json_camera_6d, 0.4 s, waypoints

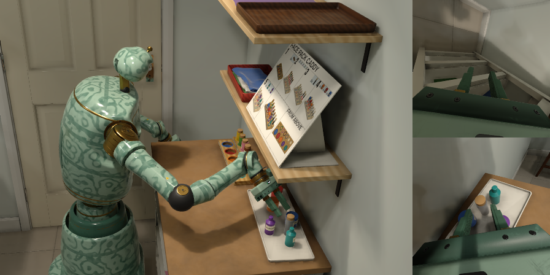R 270 257 1684, 57 81 -14, -66 35 -66, 42. L -133 104 2449, 52 70 49, 84 -53 -14, 35. Base. Camera 1896, 4 -88 -48
{"right": {"position": [0.270, 0.257, 1.684], "rotation": [0.488, -0.470, -0.735, -0.660, 0.352, -0.663], "gripper": 0.042}, "left": {"position": [-0.133, 0.104, 2.449], "rotation": [-0.163, -0.483, 0.860, 0.836, -0.530, -0.140], "gripper": 0.035}, "base": [0.000, 0.000, 0.000]}

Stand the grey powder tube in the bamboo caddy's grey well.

{"right": {"position": [0.295, 0.289, 1.676], "rotation": [0.488, -0.470, -0.735, -0.660, 0.353, -0.663], "gripper": 0.042}, "left": {"position": [-0.133, 0.104, 2.449], "rotation": [-0.163, -0.483, 0.860, 0.836, -0.530, -0.140], "gripper": 0.035}, "base": [0.000, 0.000, 0.000]}
